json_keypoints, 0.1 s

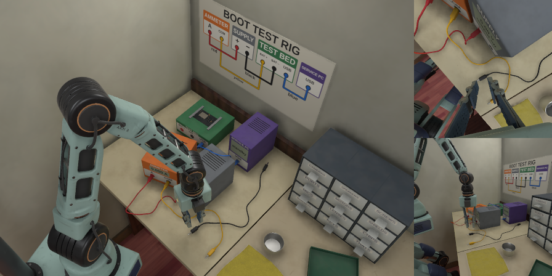R 294 -181 827, 0 -1 -100, 75 -67 0, 28. Base. Camera -216 -428 1902, 60 24 -76, 38 -92 1
{"arm": {"points": [295.0, -179.7, 947.3, 276.6, -165.1, 827.2, 312.3, -197.0, 827.4]}, "base": [0.0, 0.0, 0.000]}

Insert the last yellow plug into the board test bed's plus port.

{"arm": {"points": [289.8, -193.0, 947.3, 273.7, -174.6, 827.4, 303.6, -211.8, 827.2]}}
